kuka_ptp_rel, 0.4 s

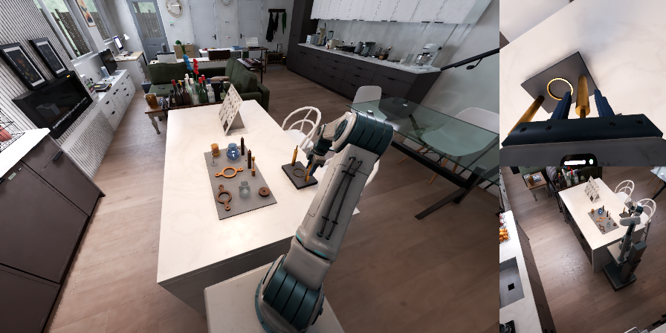R joints 55 43 19 84 -8 57 -105, 498 -378 112, 4 11 -99, -93 37 0, 44. Torso joints 606. Base. Head -19 42. Camera 2 122 714, 70 -24 -67, -32 -95 0

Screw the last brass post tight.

PTP_REL {A1 2.64, A2 1.54, A3 7.19, A4 -0.60, A5 -11.69, A6 2.21, A7 -33.41}
